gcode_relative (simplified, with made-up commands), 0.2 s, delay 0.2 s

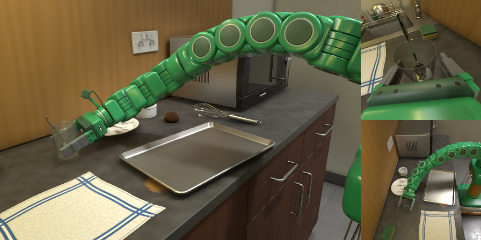R 806 553 45, 24 90 -37, 97 -25 0, 94. Camera 68 906 374, 61 -72 -33, -77 -64 -2

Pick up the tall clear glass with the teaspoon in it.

G91 G1 X-0.1 Y0.2 Z0.8 A0.0 B0.0 C0.0 S31.2
